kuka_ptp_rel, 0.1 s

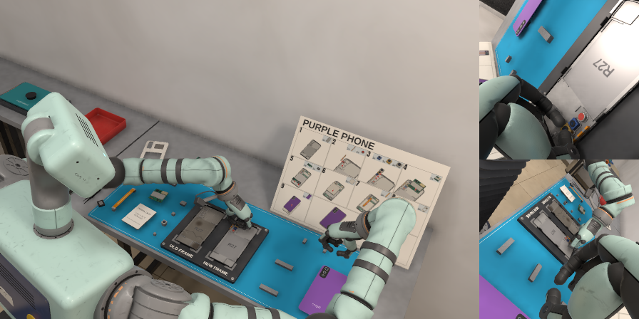R joints 54 60 -12 73 155 -140 -21, 509 -360 170, 0 0 -100, -13 99 0, 1, tips 15 29 91, 15 50 92, 6 36 62. L joints 65 17 -48 77 81 -81 2, 532 -57 14, 9 13 -99, -22 97 10, 1, tips 15 -28 91, 16 -46 92, 6 -37 54. Torso joints 222. Base. Camera -193 -598 1053, 60 46 -66, 63 -77 4

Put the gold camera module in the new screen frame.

R: GRIP(1.4)
L: GRIP(4.2)
L: SET_thumb({thumb_x -0.1, thumb_y 1.1, thumb_z 0.1})
L: SET_index({index_x 0.0, index_y -1.0, index_z 0.1})
